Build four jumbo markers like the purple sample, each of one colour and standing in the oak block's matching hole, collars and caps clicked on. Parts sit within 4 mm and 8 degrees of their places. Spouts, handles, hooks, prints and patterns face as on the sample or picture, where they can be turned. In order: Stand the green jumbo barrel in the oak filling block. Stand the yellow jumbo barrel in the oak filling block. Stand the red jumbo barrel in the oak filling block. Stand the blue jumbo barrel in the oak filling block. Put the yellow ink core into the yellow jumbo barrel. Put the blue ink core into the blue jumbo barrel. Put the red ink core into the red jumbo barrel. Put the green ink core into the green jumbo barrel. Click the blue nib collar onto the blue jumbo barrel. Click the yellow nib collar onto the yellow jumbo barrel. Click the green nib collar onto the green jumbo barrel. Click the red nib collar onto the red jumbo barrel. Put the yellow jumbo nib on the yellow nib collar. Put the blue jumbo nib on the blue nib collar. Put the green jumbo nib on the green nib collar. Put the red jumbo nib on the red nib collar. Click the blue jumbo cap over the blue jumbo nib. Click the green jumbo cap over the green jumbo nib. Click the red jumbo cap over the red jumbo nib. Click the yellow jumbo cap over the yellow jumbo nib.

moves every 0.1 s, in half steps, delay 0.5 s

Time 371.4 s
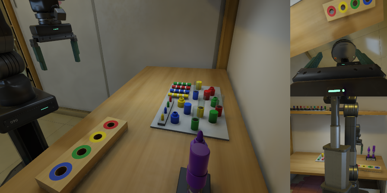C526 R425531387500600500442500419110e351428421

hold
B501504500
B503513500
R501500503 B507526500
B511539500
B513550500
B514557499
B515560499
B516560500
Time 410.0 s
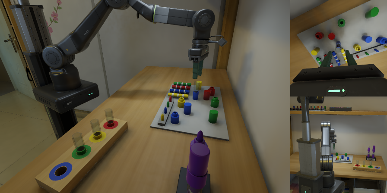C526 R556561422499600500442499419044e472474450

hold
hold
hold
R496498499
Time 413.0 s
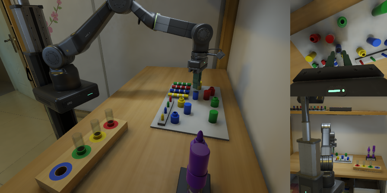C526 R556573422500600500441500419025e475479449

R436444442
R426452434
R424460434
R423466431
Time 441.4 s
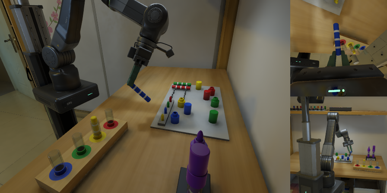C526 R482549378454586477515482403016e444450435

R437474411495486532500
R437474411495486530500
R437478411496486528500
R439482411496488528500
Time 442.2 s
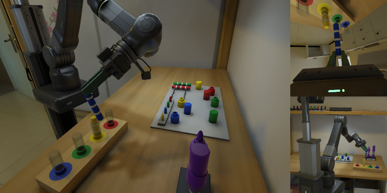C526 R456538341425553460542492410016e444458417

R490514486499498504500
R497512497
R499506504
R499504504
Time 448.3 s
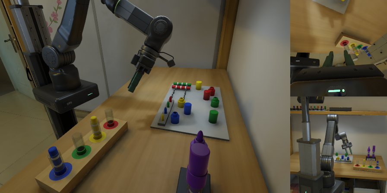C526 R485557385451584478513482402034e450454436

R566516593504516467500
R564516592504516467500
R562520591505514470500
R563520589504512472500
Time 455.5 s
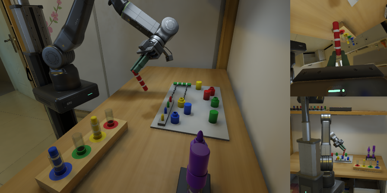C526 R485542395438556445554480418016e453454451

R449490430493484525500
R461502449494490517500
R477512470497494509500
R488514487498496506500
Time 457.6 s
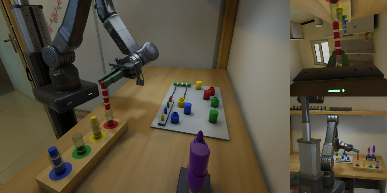C526 R464543365439521424578500437016e453457434

R497538501
R499524502
R498514499
hold
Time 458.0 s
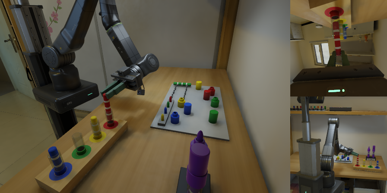C526 R464554365439521424578500437016e459464432

R497500501
hold
hold
R498498499500500500514
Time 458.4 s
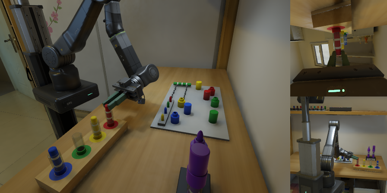C526 R464563365439521424578500437016e464470430

hold
hold
hold
hold
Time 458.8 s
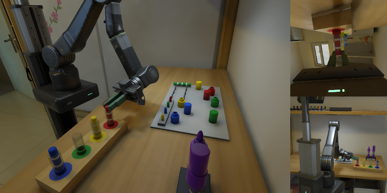C526 R464564365439521424578500437016e464471430

hold
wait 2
R497480501
R499458502501500498504
R504436508502504494500
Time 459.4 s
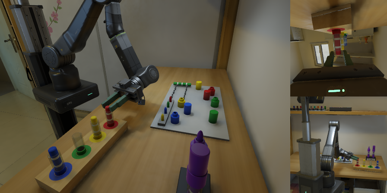C526 R464564365439521424578500437030e464471430

R510426519502506488500
R525432543506510479500
R540450566508514473500
R549472576508516471500
R551488576509518469500
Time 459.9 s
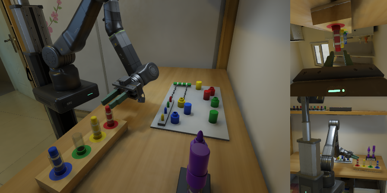C526 R464560365439521424578499437030e462468431

R548498573510518467500
R545504570510516467500
R542508566510516467500
R542510565510518467500
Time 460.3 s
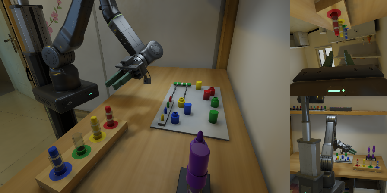C526 R469546374437533429572492432034e454457440

R543510563510518467500
R542512560510516467500
R540514559510516467500
R540514559510516467500
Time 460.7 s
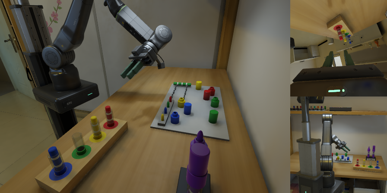C526 R480545390439552440560481422034e452453448

R540514559510518467500
R541516558510518467500
R541516556510516467500
R541516558510516467500
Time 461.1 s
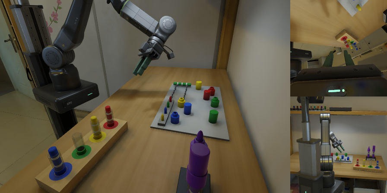C526 R490548403447570452544474414034e451451454

R541516558510516467500
R542518558510516467500
R543518556510516467500
R542518558510516467500
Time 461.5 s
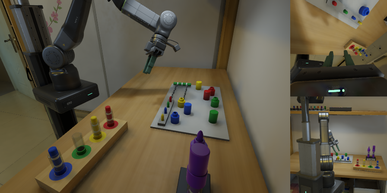C526 R499551416460584463526472408034e449450457

R544520561510516467500
R546522562510518467500
R547522562510516467500
R549524565510516467500
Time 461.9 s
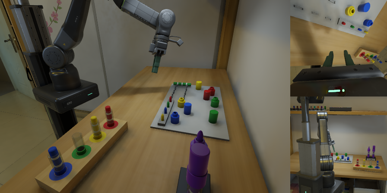C526 R508555429477594473508474404034e447448461

R552528568510516467500
R553532571510516467500
R552536568509514469500
R547540564507512475500
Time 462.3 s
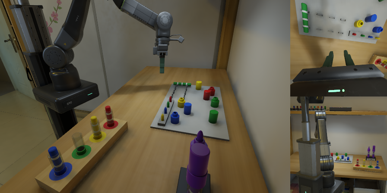C526 R519560442498598481490481402034e447448465

R534536547505508481500
R520530527502504488500
R505520508502502494500
R499514502
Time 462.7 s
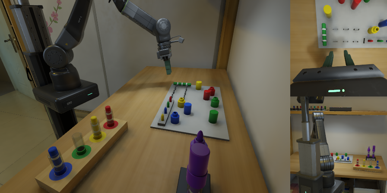C526 R530567457519597487475492404034e449450471

R498508499
R498504499
R498502499
hold
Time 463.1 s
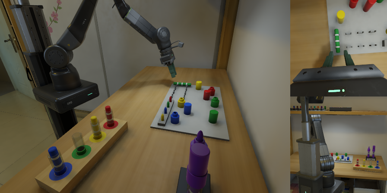C526 R538575467532594488468499405034e454455476

hold
hold
R496510499
R496524499
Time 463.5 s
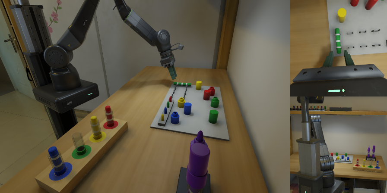C526 R538577467532594489467500405034e455456476

R496534499
R496536499
R496530499
R498520499
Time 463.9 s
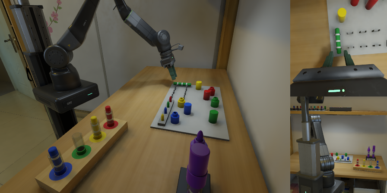C526 R538577467532594489467500405034e455456476

hold
hold
hold
R497498501500500500478
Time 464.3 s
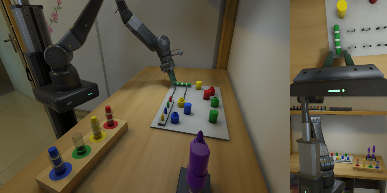C526 R538585467532594489467500405034e459460477

hold
hold
R498498499
hold
hold
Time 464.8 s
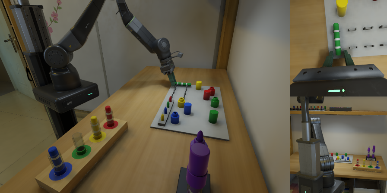C526 R538587467532594489467500405034e460461477

R498498499500500500494
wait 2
R496478499
R493456495499500502500
R482434479499498508500
R470424459499494515500
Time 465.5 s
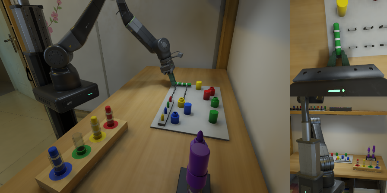C526 R538587467532594489467500405016e460461477

R456426441499492521500
R447434429498490523500
R442444421497488526500
R437450415496488528500
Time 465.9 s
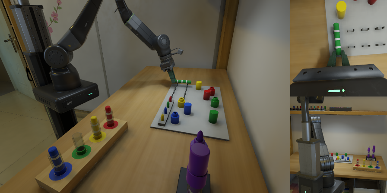C526 R537581467531594489468499405016e458459477

R436456413495488530500
R435460410496486533500
R433462409496486535500
R433464409495486537500
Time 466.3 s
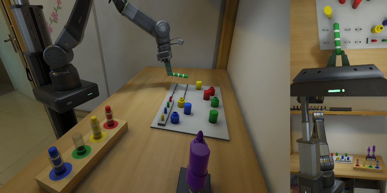C526 R528566453517598489475494403016e449450469

R433468409495486537500
R435472410495484537500
R435472410493484536500
R436472413493486536500
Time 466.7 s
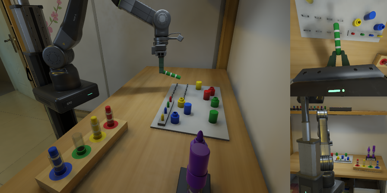C526 R515557435496599488487487402016e444446461

R437472411495486537500
R437474411495484537500
R437476411495484537500
R437476411495486537500
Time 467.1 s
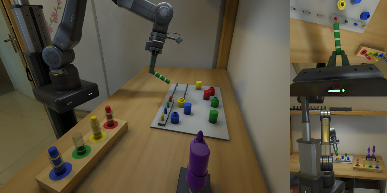C526 R501551416472595483502483401016e444446453

R436476408496486535500
R437478406494484534500
R435478406494484534500
R435478404496484535500
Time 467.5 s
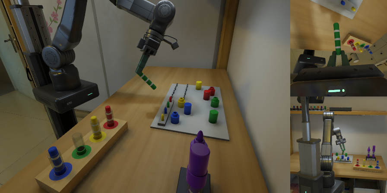C526 R488545397451584476517483403016e445448446

R435480404496486533500
R437482404495486530500
R437486404496488528500
R439490405495488526500
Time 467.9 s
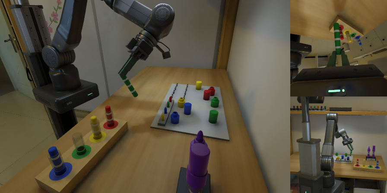C526 R475540377434568468532486406016e447451437

R442496408496488522500
R446500416497490520500
R459508438497494514500
R475516463497496508500
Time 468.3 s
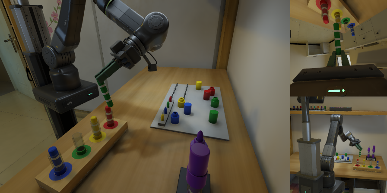C526 R461536356424550459543493410016e447455427

R490516486
R497512497
R499508502500500500500
R499506502
